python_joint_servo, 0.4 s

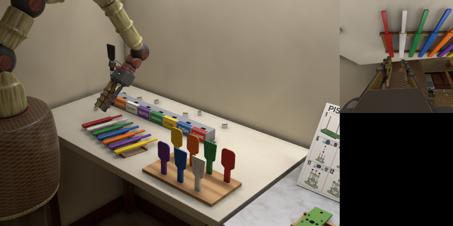R joints 6 38 27 83 6 73 1, 467 -20 104, -65 17 -74, -21 -98 -4, 30. Torso joints 278. Base. Camera -670 -1440 889, 67 61 -42, 67 -74 0
arm.servo_j([0.109, 0.665, 0.467, 1.450, 0.101, 1.282, 0.018])
arm.gripper.move(0.030)
torso.move(0.278)
base.move(0.000, 0.000, 0.000)

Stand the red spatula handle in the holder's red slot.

arm.servo_j([0.056, 0.764, 0.450, 1.369, 0.114, 1.335, 0.082])
